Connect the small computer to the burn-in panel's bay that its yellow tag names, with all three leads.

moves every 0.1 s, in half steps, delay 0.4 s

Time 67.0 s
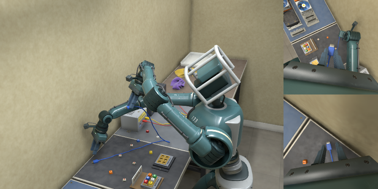C526 R422754590462591482457500590032e510695632 L478680588457588478457501590019e509640526

hold
hold
hold
R498500502
hold
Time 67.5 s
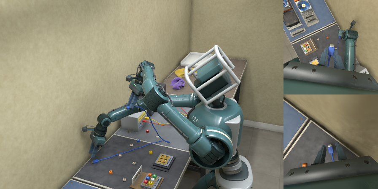C526 R421755589462591482457500590032e510695630 L478680588457588478457501590019e509640526

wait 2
R506506499
R512514498500498500500
R518526502
R523534503498498500500
R518536502498498500500
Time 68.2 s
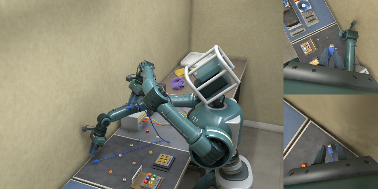C526 R421756589462591482457500590032e510696631 L478680588457588478457501590019e509640526

R512536500
R506526499
R502518500
hold
hold
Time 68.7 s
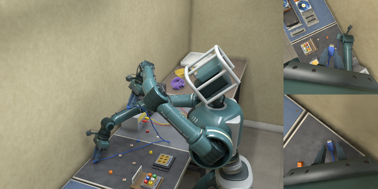C526 R426764590462591481456500590032e512699636 L478680588457588478457501590019e509640526

hold
R500500500500500500468
hold
R500500500
hold
hold
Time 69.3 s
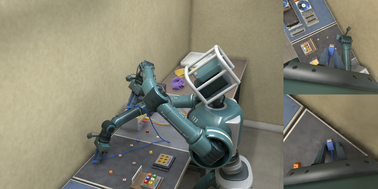C526 R426766590462591481456500590031e512701635 L478680588457588478457501590019e509640526

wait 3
R500494500
R500488500
R500476502
R500464502e499474508 L500500498500502500500
R503444506e500462516 L501500494502504500500
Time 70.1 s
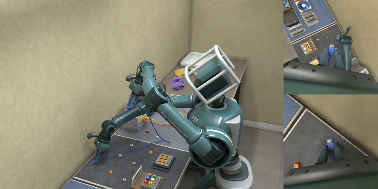C526 R426766590462591481456500590019e512701635 L478680588457588478457501590019e509640526

R503426510e505456522 L502502488502504500500
R506410515e508452529 L503504479500506500500
R509402519498500502500e511446533 L505506475500510500500
R511396523 L506508471500512500500
R511388525498500502500 L508506469500512500500
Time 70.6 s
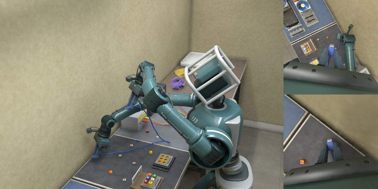C526 R427754591462591481456500590019e512693639 L478680587456588480459500591019e509639523

R511388525 L508508469500510500500
R511392525500502502500 L506508469500510500500
R515392524e518446516 L506508469500512498500
R520396528500502502500e525446521 L506506469500512498500
R534408528498504502500 L506506471500510500500
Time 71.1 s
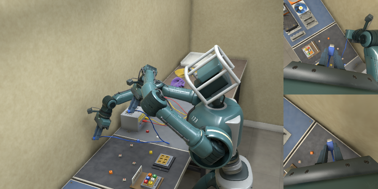C526 R430726597460590480456500590019e516679647 L479682579454587485468500595019e507639513

R550422529498508502500 L506508473500510500500
R571440531498512502500 L507508475500510500500
R587452534500514500500 L506506473500510500500
R598462535500516500500e566474566 L506506473500510500500e503500463
R602468535498516500500e569478563 L505506475500508500500
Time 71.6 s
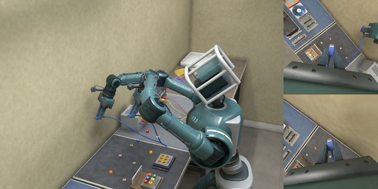C526 R438700604457588481460500591019e523667655 L481684571453588489478500597019e505640502

R606470536498516500500e573484559 L505506475500508500500
R606468536500516500500 L505508475500510500500
R604468536500518500500 L504508473500510498500
R604468536500518500500 L505506475500508498500
R606468536500518500500 L505506475500508500500
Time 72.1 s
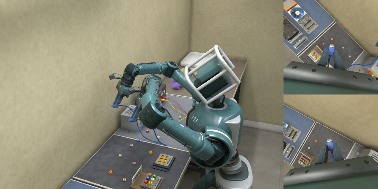C526 R463689614453587487473500596019e540661672 L482686565452587494486500599019e505641493

R604468534500516500500e573496532 L507506475500510500500
R604468534500516498500 L506506473500510500500
R602470535500516498500 L505506475500508500500
R589474532500514500500 L503506479498508500500
R572478524500512500500 L504504483498506500500
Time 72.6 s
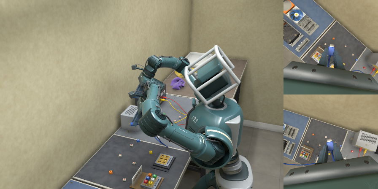C526 R491680623450586495489499599019e560660683 L484688558452588498495499600019e505643484

R551484517500508498500 L502504488500504500500
R532490510500506498500 L501502492
R515496504 L499502496500502500500
R504498501
L500500500
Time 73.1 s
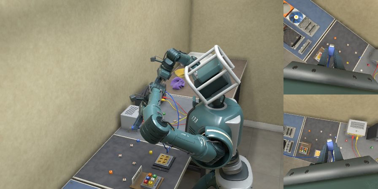C526 R513674631450586501500500600019e574662688 L485689552451587501502500600019e506646477

hold
hold
B500499500
B499496498
B497492495
